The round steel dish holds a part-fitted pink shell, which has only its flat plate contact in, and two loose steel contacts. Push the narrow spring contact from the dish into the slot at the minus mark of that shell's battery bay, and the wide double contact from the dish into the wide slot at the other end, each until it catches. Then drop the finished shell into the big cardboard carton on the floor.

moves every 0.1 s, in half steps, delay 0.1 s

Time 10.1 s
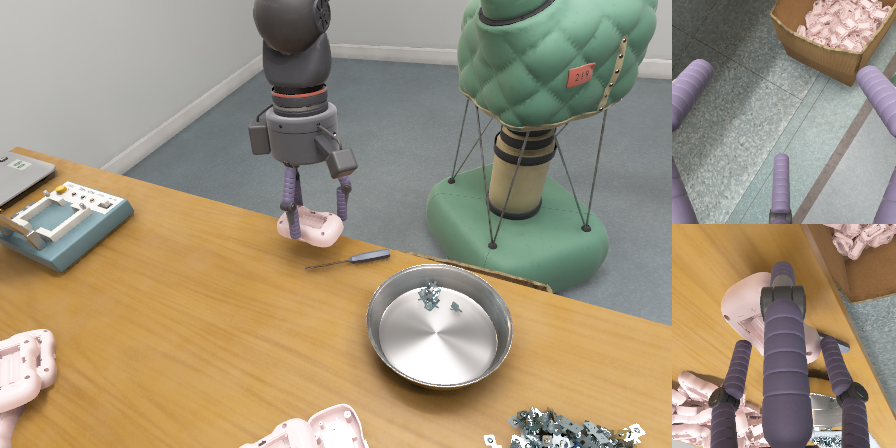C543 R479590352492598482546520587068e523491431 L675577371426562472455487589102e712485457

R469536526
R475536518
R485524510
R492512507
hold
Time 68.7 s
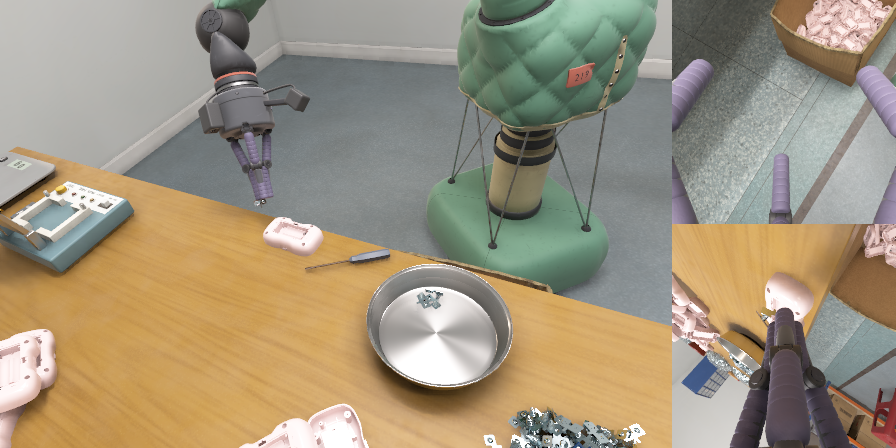C543 R461590367512579439475562575002e509491449 L675577371427562472455487589102e712485457

R513494484540482521500
R516498486540484521500
R514498486540484521500
R515500488542486521500
R513500489542488521500
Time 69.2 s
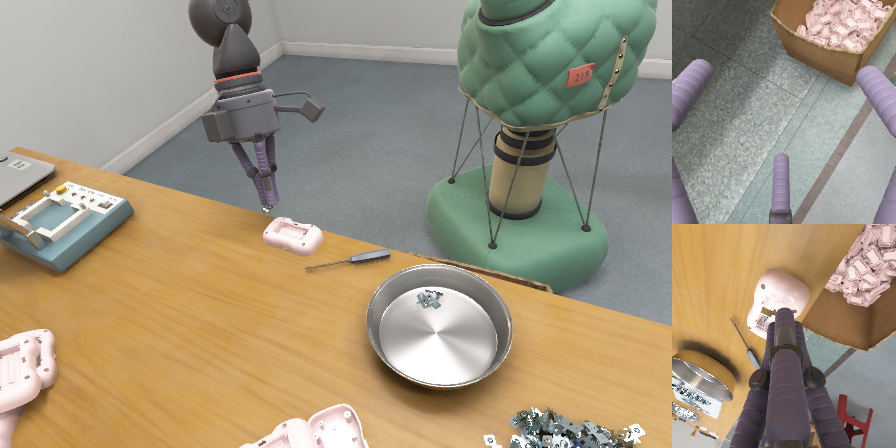C543 R464590363505594466457533584002e514491441 L675577371427562471455487588102e712485457

R513506489536490516500
R511508489528492513500
R509508495518494508500
hold
hold
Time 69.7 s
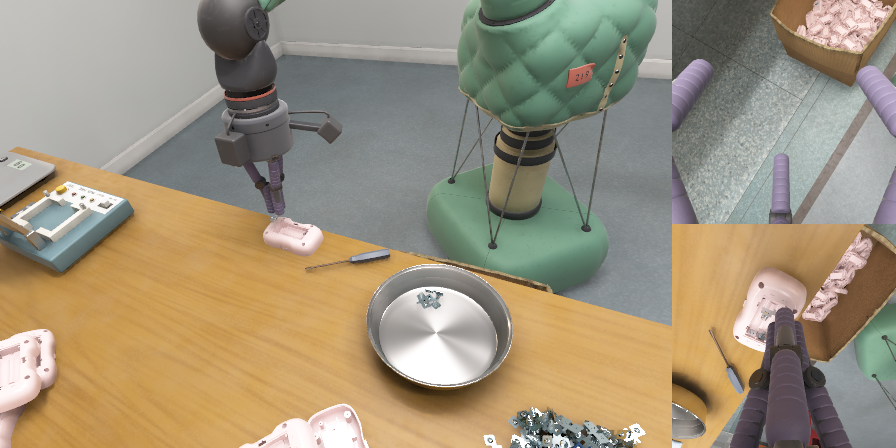C543 R466591360496599490449507585002e517497432 L675577371427562472455487589102e712485457

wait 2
R501496502
R501500502497500499500
R501508502497498499500
R501514502495496498500
R501514502
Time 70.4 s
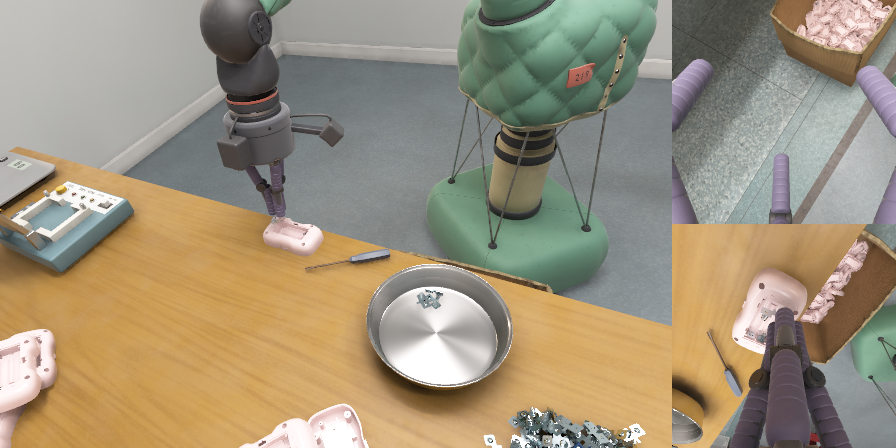C543 R466592360496599490448506585002e517498431 L675577371426562472455487589102e712485457

R501508502
R501502502
hold
hold
hold
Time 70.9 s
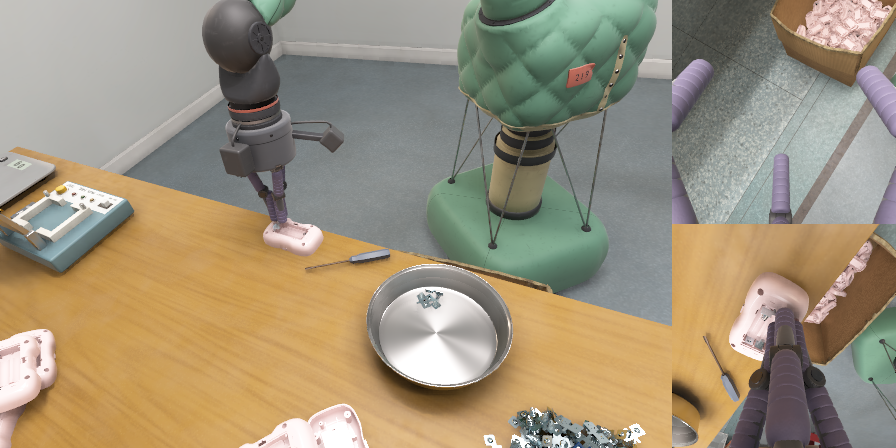C543 R466595360497599489447508584002e516499431 L675577371427562472455487589102e712485457

hold
hold
R501496504
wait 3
R500494504
R500496504503500501500
hold
R499498503
hold
